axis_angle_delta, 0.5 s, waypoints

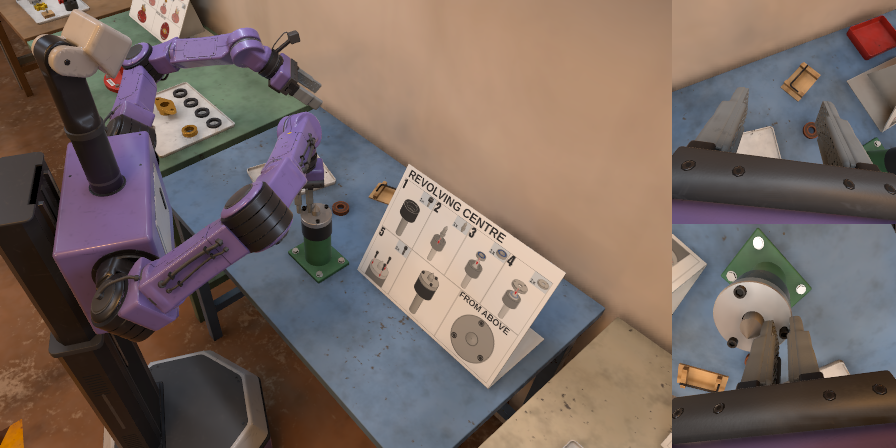R 437 50 978, -1 0 -100, -99 16 1, 14. L 529 314 1102, 75 -15 -65, -19 -98 0, 68. Base. Camera 281 -899 1883, 17 68 -71, 97 -25 -1

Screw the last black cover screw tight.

right position: -0.2 0.1 0.0; rotation: 0.00 0.00 1.00 73.8; gripper: 1.4
left position: 0.0 0.0 0.0
base: 0.0 0.0 0.0
